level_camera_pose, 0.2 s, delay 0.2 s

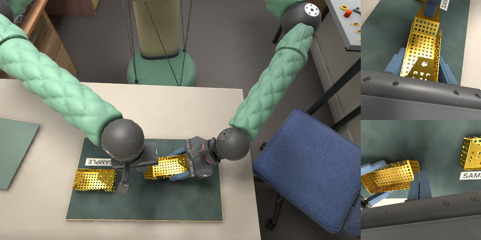R -93 649 196, 8 100 1, -99 8 -13, 0. L -5 683 210, -76 64 -11, -14 0 99, 58. Camera 723, 2 88 48, 100 -3 0
R477662299508600501401508487000 L499671302424564489486500599058

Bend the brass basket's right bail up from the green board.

R478662299498600500401498486000 L499671302424564489486500599056
